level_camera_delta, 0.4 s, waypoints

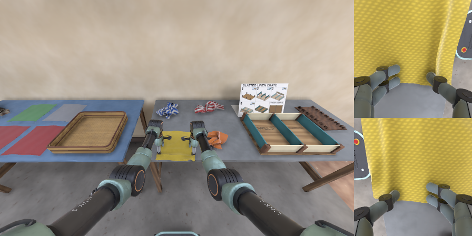R 106 719 467, -4 100 1, 0 -1 100, 44, tips 0 -31 145, 12 30 147, -12 30 146. L -115 719 474, 2 100 1, -1 1 -100, 44, tips 0 31 145, 12 -30 146, -12 -30 146. Base. Head 0 42. Camera 741, 0 67 74, 100 0 0

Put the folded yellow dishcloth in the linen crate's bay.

R500506500501500499501t500500500i500500500m500500500 L500506501501500501501t500500500i500500500m500500500 B500500500
